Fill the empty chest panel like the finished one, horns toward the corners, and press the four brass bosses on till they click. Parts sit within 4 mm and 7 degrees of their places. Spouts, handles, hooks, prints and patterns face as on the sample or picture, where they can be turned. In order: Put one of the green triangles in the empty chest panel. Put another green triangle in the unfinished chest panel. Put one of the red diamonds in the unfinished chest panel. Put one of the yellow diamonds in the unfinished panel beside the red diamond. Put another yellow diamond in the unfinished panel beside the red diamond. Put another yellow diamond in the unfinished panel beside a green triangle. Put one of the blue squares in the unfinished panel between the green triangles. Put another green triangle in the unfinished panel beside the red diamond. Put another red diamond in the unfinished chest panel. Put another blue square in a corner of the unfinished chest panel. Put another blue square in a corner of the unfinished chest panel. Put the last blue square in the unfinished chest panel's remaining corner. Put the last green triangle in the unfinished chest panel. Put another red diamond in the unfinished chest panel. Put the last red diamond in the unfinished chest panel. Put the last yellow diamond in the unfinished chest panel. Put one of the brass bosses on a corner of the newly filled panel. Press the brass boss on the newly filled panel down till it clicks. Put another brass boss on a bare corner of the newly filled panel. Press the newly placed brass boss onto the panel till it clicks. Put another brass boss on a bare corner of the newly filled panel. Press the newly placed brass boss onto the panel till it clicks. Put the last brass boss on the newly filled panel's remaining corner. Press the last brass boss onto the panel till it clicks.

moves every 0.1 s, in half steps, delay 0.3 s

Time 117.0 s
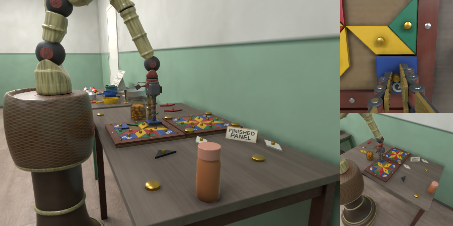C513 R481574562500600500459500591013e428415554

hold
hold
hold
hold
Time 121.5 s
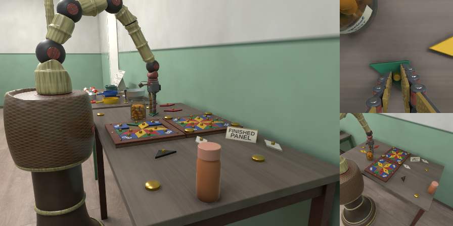C513 R477579626500600501459500591013e426425589

R499488498
R499476498
R499452498
R497426497
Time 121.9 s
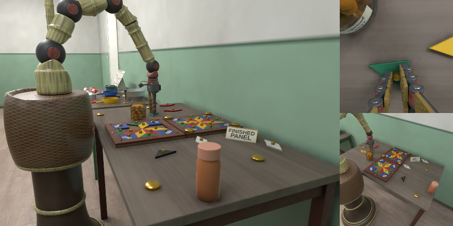C513 R477578626500600501459500591012e425425589

R499404496500498500500
R499392490
R503388482498496501500
R506388471498494501500
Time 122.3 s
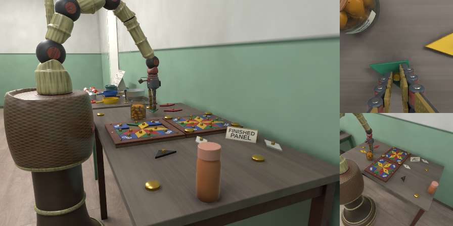C513 R477565626501600501459499591012e420416585

R509414447498488501500
R516452417500480500500
R519484394498476501500
R522494388498474501500
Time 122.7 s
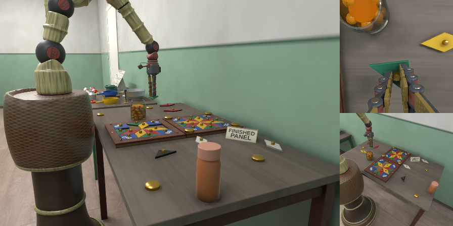C513 R479543620501600501454500589012e412405576

R522496388497472500500
R521498387499472498500
R521498387499474498500
R521496387499474498500
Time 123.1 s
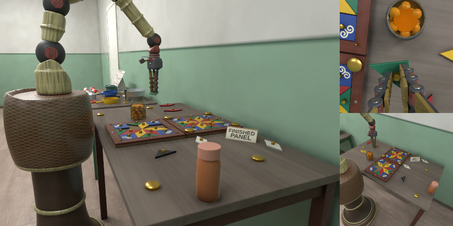C513 R483542598500600501439499579012e412401566

R521498387497472500500
R522498388497472500500
R524498387497474500500
R524498387499474498500
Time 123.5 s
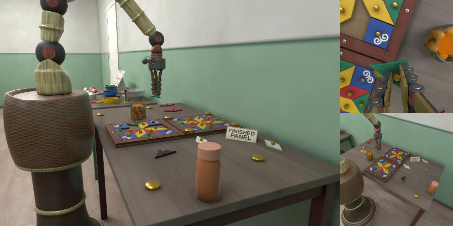C513 R487542575500600501425499566012e413400555

R520514398499474498500
R516544415499480498500
R510576441497486500500
R505598466497492500500
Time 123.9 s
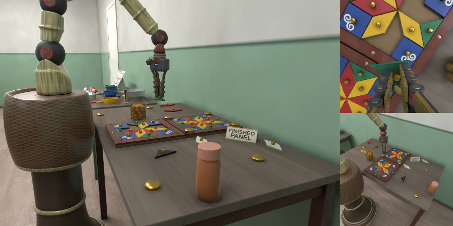C513 R492542555500600501415500552012e416401546

R501600483
R498588494499498498500
R497566497
R496544498
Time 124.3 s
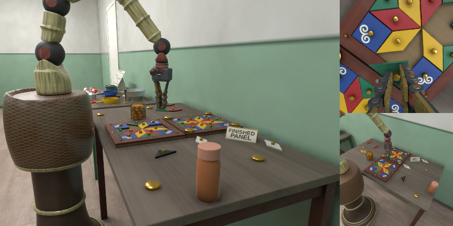C513 R494561544499600500410499544012e427411543

R496524498
hold
hold
hold
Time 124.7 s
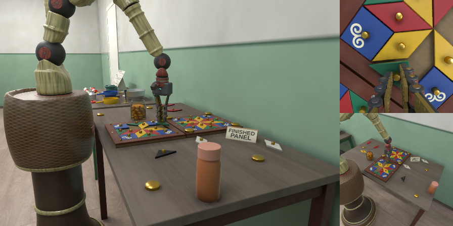C513 R493572543500600500410500544012e433417543

R500502500500502500500
R502506499500504500500
R502508499
R499510498
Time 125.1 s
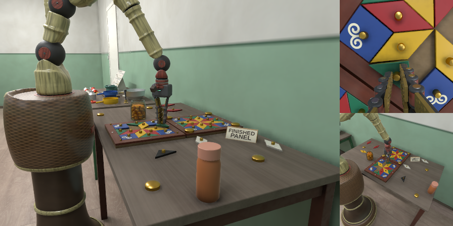C513 R494572544500600500410500544012e433417543

R497510500
R497510500502500499510
R499504498
hold
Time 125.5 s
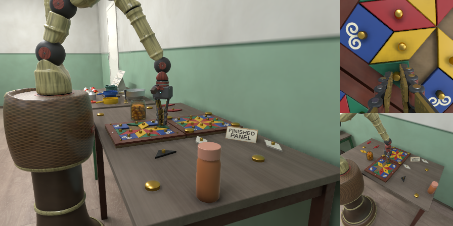C513 R494575544500600500411500545012e435419543

hold
hold
hold
R499494498
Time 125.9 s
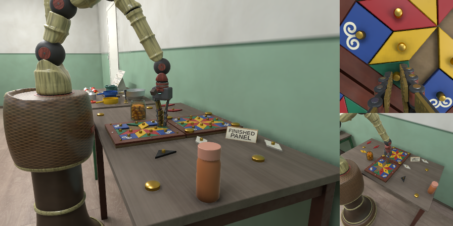C513 R494576544501600500411500545020e435419543

R497482500
R498470501500500500514
R500452518
R503442543
